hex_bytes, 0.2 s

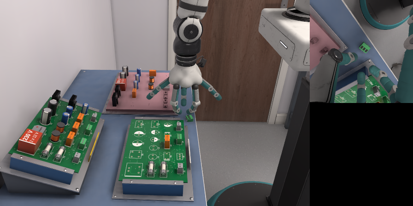R 87 469 772, 0 100 0, -5 0 -100, 34, tips 0 -26 147, 112 -37 129, 15 20 146, -15 20 146, -112 -36 129. Base. Camera 516, -1 51 86, 100 1 0

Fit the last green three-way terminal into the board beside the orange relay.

8B07AD853800800800C5C800800800800800800800800800800800800800800800800800800
